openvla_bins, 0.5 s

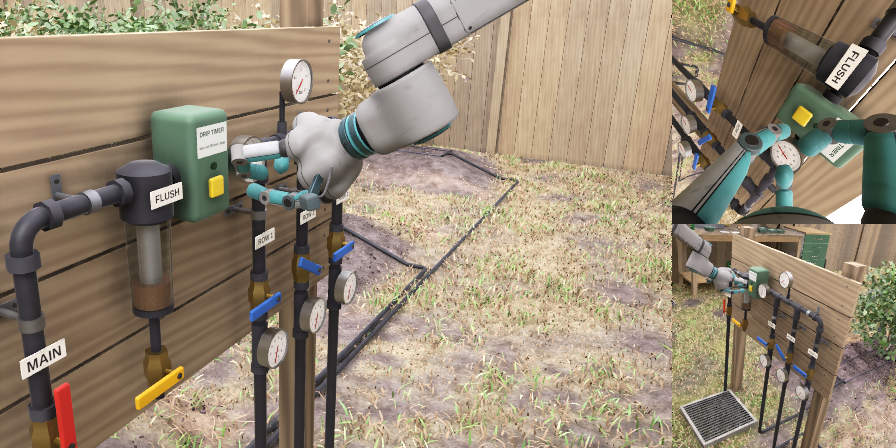R -115 -52 937, -76 32 57, -41 -91 -4, 19, tips 0 0 179, 25 15 132, -25 14 132. Camera 1242, 3 -95 -32

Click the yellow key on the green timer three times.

95 127 131 128 128 128 26 128 128 128 128 128 128 128 128 128
